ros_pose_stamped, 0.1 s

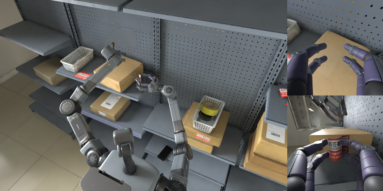R 719 314 416, 11 99 0, 99 -11 0, 36, tips 22 -29 175, 22 26 175, -22 28 175, -22 -27 175. L 773 533 527, 70 30 -64, 39 -92 0, 50, tips 22 35 176, 22 -34 176, -22 -34 176, -22 34 176. Camera -336 -337 1423, 63 37 -69, 47 -88 -5
right_pose: {position: {x: 0.7188, y: 0.3137, z: 0.4158}, orientation: {x: -0.526, y: -0.473, z: -0.525, w: 0.473}}
right_gripper: {position: 0.0360}
right_thumb: {thumb_x: 0.0221, thumb_y: -0.0288, thumb_z: 0.1748}
right_index: {index_x: 0.0221, index_y: 0.0264, index_z: 0.1748}
right_middle: {middle_x: -0.0221, middle_y: 0.0278, middle_z: 0.1749}
right_ring: {ring_x: -0.0221, ring_y: -0.0271, ring_z: 0.1749}
left_pose: {position: {x: 0.7731, y: 0.5329, z: 0.5275}, orientation: {x: -0.889, y: -0.180, z: -0.413, w: 0.082}}
left_gripper: {position: 0.0498}
left_thumb: {thumb_x: 0.0221, thumb_y: 0.0347, thumb_z: 0.1761}
left_index: {index_x: 0.0221, index_y: -0.0343, index_z: 0.1758}
left_middle: {middle_x: -0.0221, middle_y: -0.0343, middle_z: 0.1758}
left_ring: {ring_x: -0.0221, ring_y: 0.0344, ring_z: 0.1758}

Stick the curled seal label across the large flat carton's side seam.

right_pose: {position: {x: 0.7228, y: 0.3232, z: 0.4086}, orientation: {x: -0.527, y: -0.472, z: -0.525, w: 0.474}}
right_gripper: {position: 0.0210}
right_thumb: {thumb_x: 0.0221, thumb_y: -0.0222, thumb_z: 0.1730}
right_index: {index_x: 0.0221, index_y: 0.0137, index_z: 0.1709}
right_middle: {middle_x: -0.0221, middle_y: 0.0146, middle_z: 0.1711}
right_ring: {ring_x: -0.0221, ring_y: -0.0132, ring_z: 0.1710}
left_pose: {position: {x: 0.7756, y: 0.5353, z: 0.5142}, orientation: {x: -0.889, y: -0.180, z: -0.413, w: 0.083}}
left_gripper: {position: 0.0504}
left_thumb: {thumb_x: 0.0221, thumb_y: 0.0348, thumb_z: 0.1763}
left_index: {index_x: 0.0221, index_y: -0.0350, index_z: 0.1759}
left_middle: {middle_x: -0.0221, middle_y: -0.0350, middle_z: 0.1759}
left_ring: {ring_x: -0.0221, ring_y: 0.0342, ring_z: 0.1759}
